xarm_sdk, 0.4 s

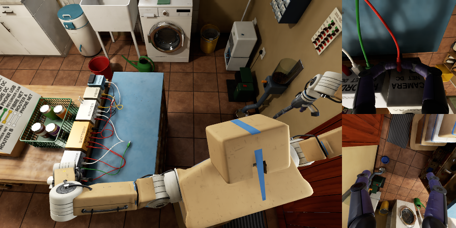R 227 -438 266, 0 0 -100, 0 100 0, 126, tips 0 -74 146, 0 74 147. L 216 707 43, 6 18 -98, -95 31 0, 6, tips 0 12 130, 0 -11 130. Base. Camera -54 227 1077, 47 -9 -88, -24 -97 -3
right.set_servo_cartesian([227.1, -438.2, 265.9, 179.9, 0.0, 180.0])
right.set_gripper_position(850)
right.move_thumb(0.0, -74.4, 146.1)
right.move_index(0.0, 73.6, 146.7)
left.set_servo_cartesian([216.1, 707.0, 43.3, -179.8, 10.9, -108.2])
left.set_gripper_position(41)
left.move_thumb(0.0, 11.7, 129.7)
left.move_index(0.0, -11.0, 130.2)
base.move(0.0, 0.0, 0.0)

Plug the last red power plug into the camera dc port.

right.set_servo_cartesian([227.1, -438.7, 265.6, 179.9, 0.0, 180.0])
left.set_servo_cartesian([217.5, 711.2, 44.7, -179.9, 11.0, -108.2])
left.set_gripper_position(0)
left.move_thumb(0.0, 2.2, 124.2)
left.move_index(0.0, 4.0, 121.2)
